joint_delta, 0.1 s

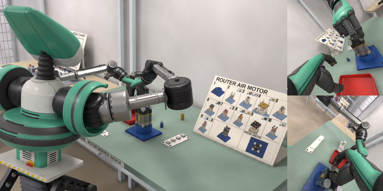R joints 117 59 -102 108 115 -58 -26, 478 -130 160, 0 -2 -100, 34 94 -2, 29, tips 15 25 124, 24 69 125, 6 68 125, -10 40 66, -21 39 60. L joints 85 17 -70 56 116 -59 -58, 622 -52 120, 5 -34 -94, -12 93 -34, 68, tips 15 -5 125, 24 -88 125, 6 -88 125, -10 -40 66, -22 -39 60. Torso joints 230. Base. Camera -747 -883 722, 81 48 -34, 51 -86 1

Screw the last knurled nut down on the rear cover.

R432436565378627363196499t500500500m500500500r500500500l500500500 L500501500500500500500501t500501500i500500500m500500500r500500500l500500500 B500500500
